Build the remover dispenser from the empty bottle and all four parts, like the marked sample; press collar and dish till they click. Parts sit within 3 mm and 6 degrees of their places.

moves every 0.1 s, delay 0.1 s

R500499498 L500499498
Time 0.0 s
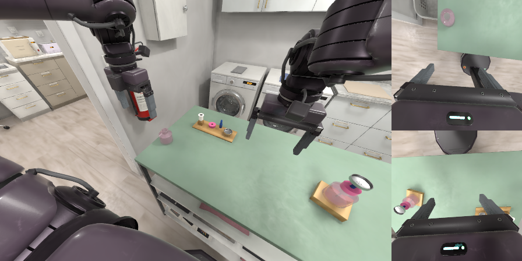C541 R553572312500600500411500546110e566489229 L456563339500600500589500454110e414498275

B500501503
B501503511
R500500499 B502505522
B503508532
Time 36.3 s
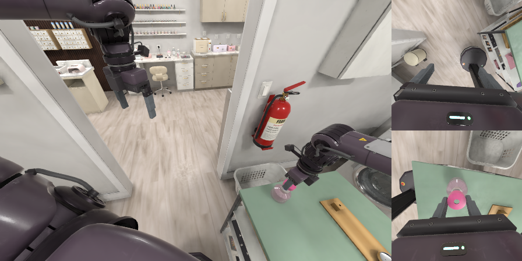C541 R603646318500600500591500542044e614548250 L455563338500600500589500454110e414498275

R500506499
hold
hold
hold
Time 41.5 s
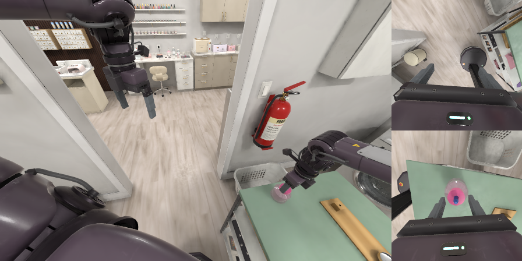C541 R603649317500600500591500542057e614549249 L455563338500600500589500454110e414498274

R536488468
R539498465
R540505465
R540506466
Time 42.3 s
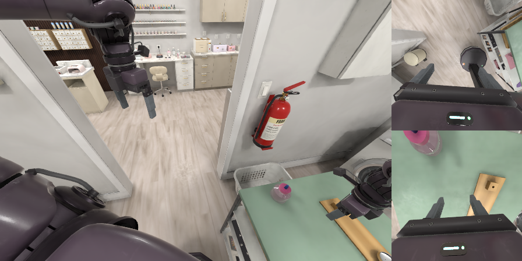C541 R635646290500600500591500542064e626547222 L455563338500600500589500454110e413498275

R539507466
R539507466
R538508466e502510484
R537509467e501510489
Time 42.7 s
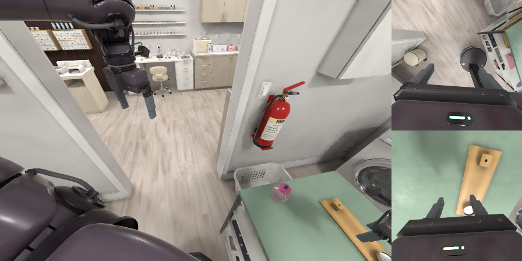C541 R653650275500600500591500542064e628551212 L455563339500600500589500454110e413498275

R534515469e501511495
R530521474e502515499
R518524483
R507522493
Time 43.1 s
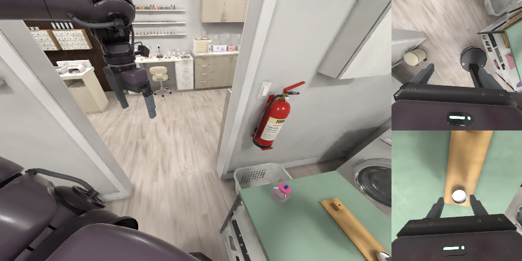C541 R669658261499600500591501542064e628558208 L455563339500600500589500454110e413498275

R500511499
R498502499
hold
hold
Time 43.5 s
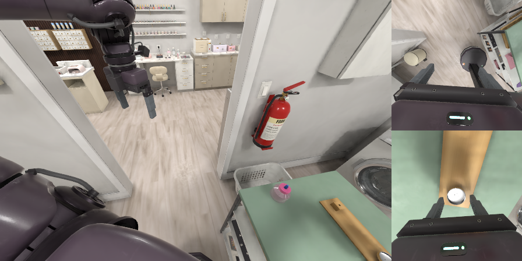C541 R670663260500600500591500542064e628559209 L455563339500600500589500454110e413498275

hold
hold
R498499501
hold
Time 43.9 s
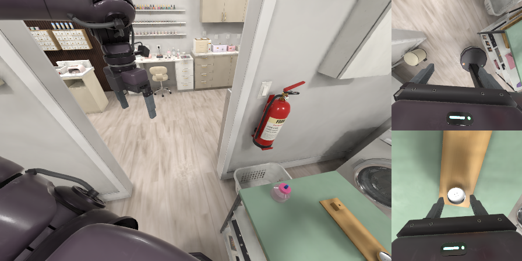C541 R670663261500600500591500542064e628559209 L455563339500600500589500454110e413498275

hold
hold
R498506500
R498513500
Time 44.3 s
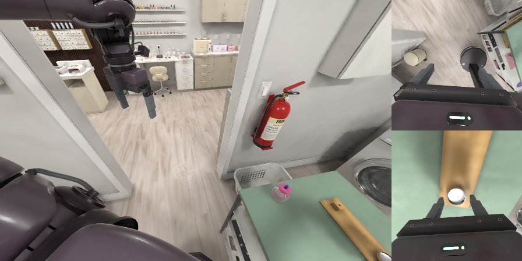C541 R670663261500600500591500542064e628559209 L455563339500600500589500454110e413498275

R499513499
R499509499
R498505500
hold
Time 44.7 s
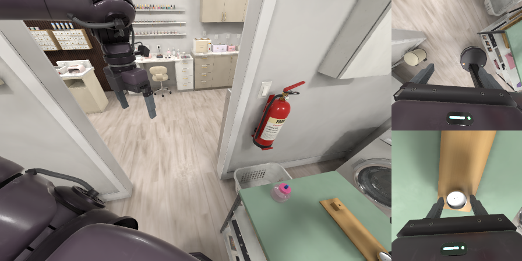C541 R670669261500600500591500542064e628562211 L455563339500600500589500454110e413498275

hold
R499498499500500500475
hold
hold
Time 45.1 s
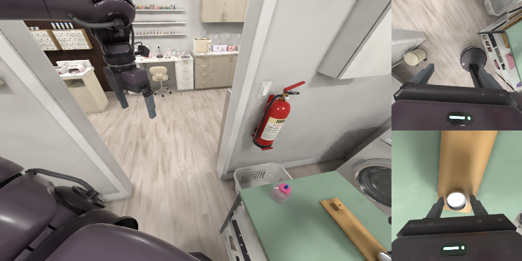C541 R670669261500600500591500542061e628562211 L455563339500600500589500454110e413498275

R499499499
hold
hold
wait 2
R497486501
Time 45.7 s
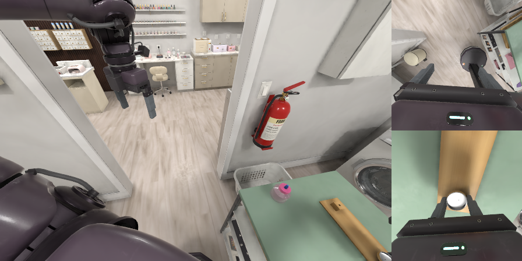C541 R670669261500600500591500542048e628562211 L455563339500600500589500454110e413498275

R493473504
R483466513
R473465521
R466470528
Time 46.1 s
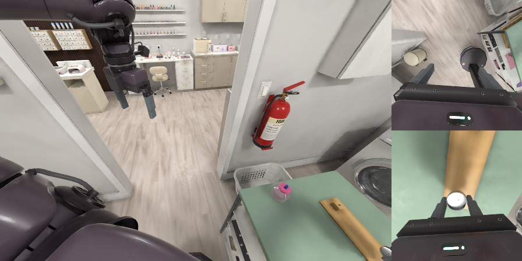C541 R665658265500600500591500542048e628558208 L455563339500600500589500454110e413498275

R462476531500500500500
R460481532
R460483532
R460483532
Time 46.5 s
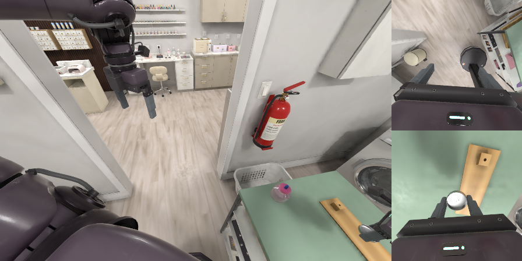C541 R647647280500600500591500542048e628554213 L455563339500600500589500454110e413498275

R460483532e496490526
R460483532e493484532
R460483533e491484534
R460483532e489485534
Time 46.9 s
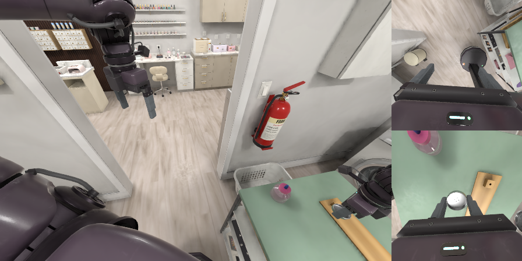C541 R630640295500600500591500542048e625548225 L455563339500600500589500454110e413498275

R460484532e487485533
R460484532e485489535
R461486532e482488535
R463493530e479490537
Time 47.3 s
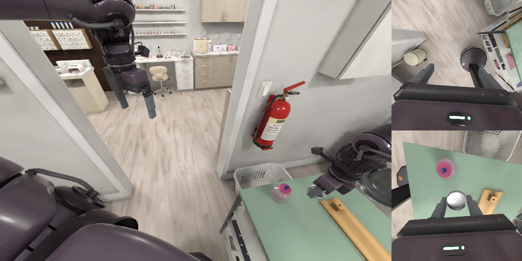C541 R612633309500600500591500542048e619542239 L455563338500600500589500454110e413498275

R466502527e480496533
R478512517e487505523
R491517507e495511512
R498512500
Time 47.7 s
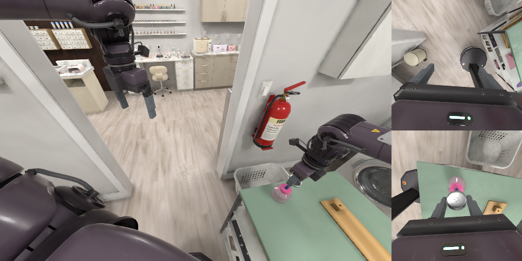C541 R603636317500600500591500542048e614542247 L455563338500600500589500454110e414498274

hold
hold
R500499499
R499500500
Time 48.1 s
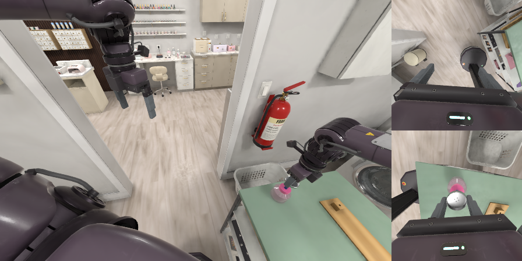C541 R602639318500600500591500542048e613544248 L455563338500600500589500454110e413498275

R500506499
R500510499
R500507498
R500502498
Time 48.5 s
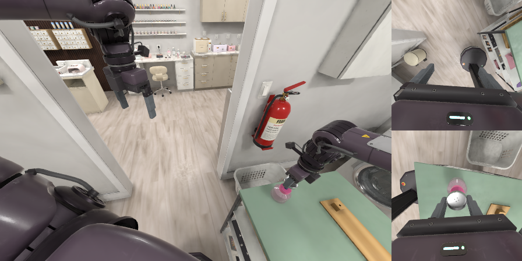C541 R602642318500600500591500542048e613545249 L455563338500600500589500454110e413498274

hold
hold
hold
R500499499499500500500
R501500499
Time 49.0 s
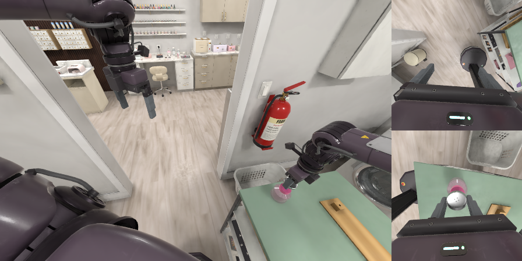C541 R602642318500600500591500542048e613545250 L455563338500600500589500454110e414498275

hold
R500501498
R500502498
R500504498
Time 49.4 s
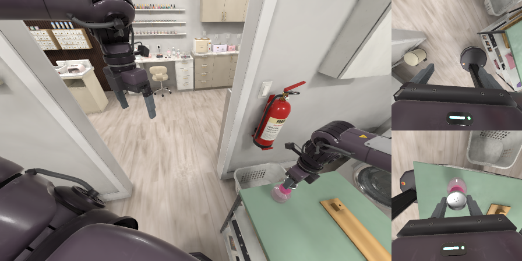C541 R602642318500600499591500542048e613545250 L455563338500600500589500454110e414498274

R500504499
R500504499
R500504499
R500504499
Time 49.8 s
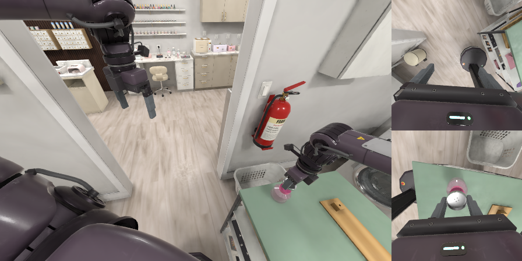C541 R602644318500600499591500542048e613547250 L455563338500600500589500454110e414498274

R500505498
R500507498
R500509498
R501510498
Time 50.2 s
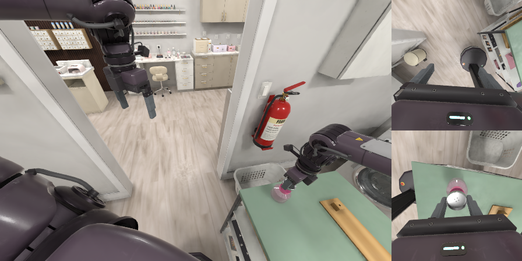C541 R603645319500600500591500542048e613547251 L455563339500600500589500454110e414498275

R501511498
R501500498500500500500
hold
hold
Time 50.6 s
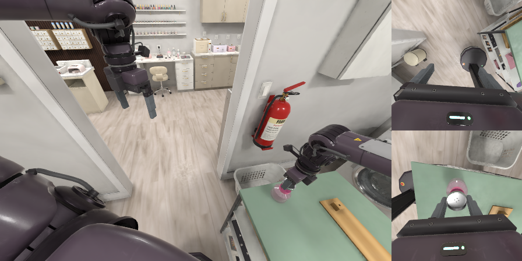C541 R603645318500600500591500542048e614547251 L455563339500600500589500454110e414498275

hold
hold
hold
R500496498
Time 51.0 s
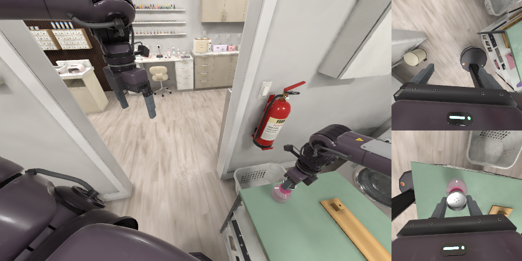C541 R603645318500600500591500542048e613547250 L455563338500600500589500454110e414498275

R500493498
hold
R499496499
hold
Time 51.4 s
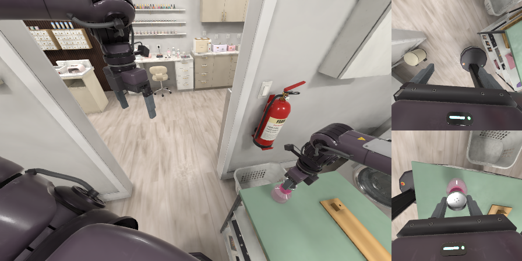C541 R602644318500600499591500542048e613546249 L455563338500600500589500454110e413498274

hold
hold
R500502498
R500505498500500500513
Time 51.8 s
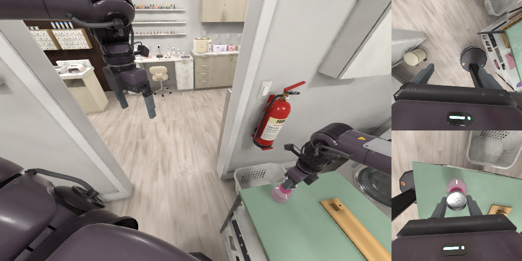C541 R602644318500600500591500542048e613547250 L455563338500600500589500454110e413498274

hold
R500500499
hold
hold
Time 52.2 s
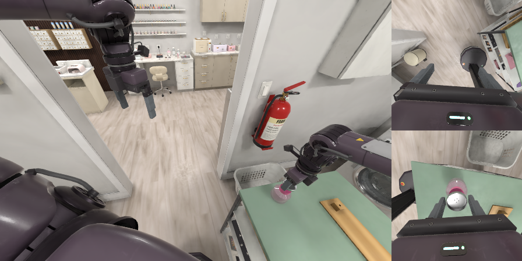C541 R602645318500600499591500542061e613547250 L455563338500600500589500454110e413498274

hold
hold
hold
R501500498
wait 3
R500490498
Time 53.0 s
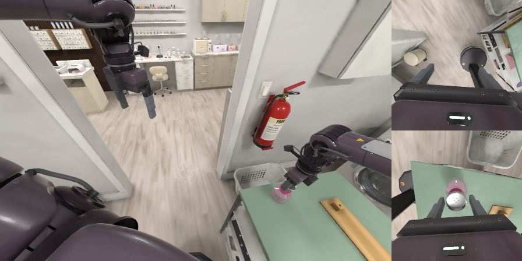C541 R603645318500600499591500542061e613547250 L455563338500600500589500454110e414498274

R500480498
R502470497
R505464495500500500519
R511466491
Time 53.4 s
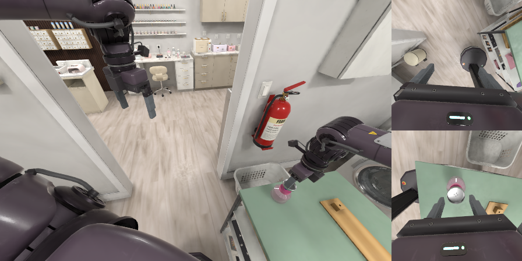C541 R603635317500600500591500542061e614544248 L455563338500600500589500454110e413498274

R517472488e502482488
R517481488e499482491
R514488491
R507494495
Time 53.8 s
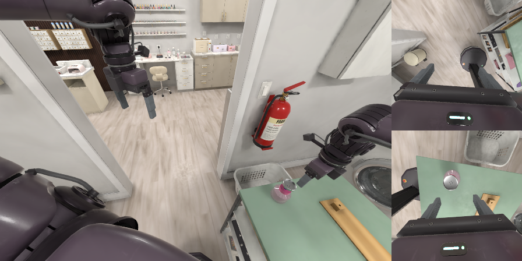C541 R610624313500600500591500542080e615535241 L455563338500600500589500454110e414498275

R502498498
hold
hold
hold
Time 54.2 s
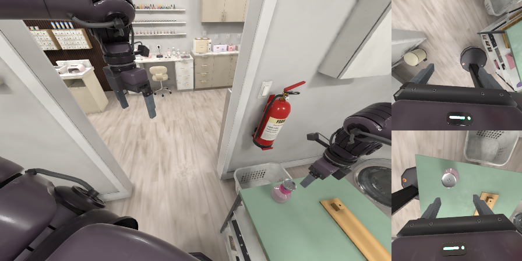C541 R611624313500600499591500542080e615535241 L455563338500600500589500454110e414498274

hold
hold
hold
hold
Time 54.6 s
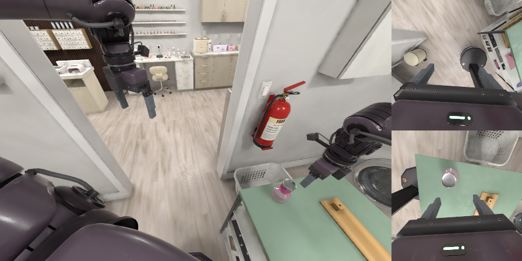C541 R611624313500600499591500542080e615535241 L455563338500600500589500454110e414498275

hold
hold
hold
hold
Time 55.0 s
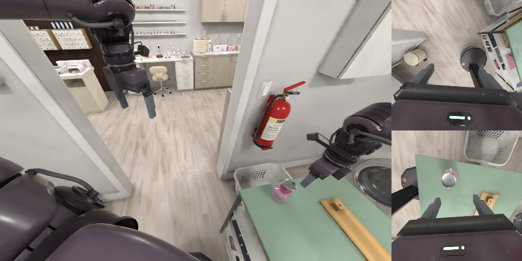C541 R611624313500600499591500542080e615535241 L455563338500600500589500454110e414498275

done
